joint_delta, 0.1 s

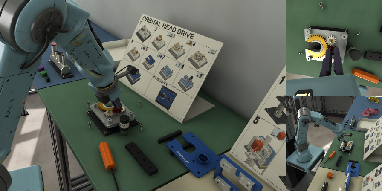R joints 31 22 71 129 -66 32 -133, 444 203 82, 39 20 -90, 46 -89 0, 6. Torso joints 424. Base. Camera 221 -458 542, 36 77 -52, 92 -40 5

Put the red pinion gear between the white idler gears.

R493503495499497506499494 B500500500
